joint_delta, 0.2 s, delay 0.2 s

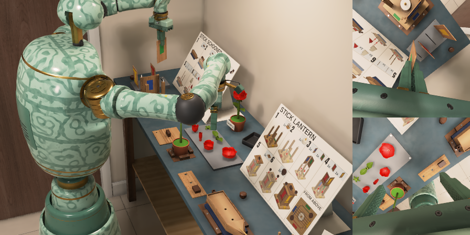R joints 117 61 -101 109 -117 113 -135, 460 -312 234, 0 0 -100, -58 -82 0, 110. L joints 114 44 -101 65 -118 114 5, 595 366 254, 1 0 -100, -38 93 -1, 3. Torso joints 299. Base. Camera -393 -1575 1143, 41 75 -51, 88 -48 0

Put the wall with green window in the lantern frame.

L521510478590530479207497 B500500500
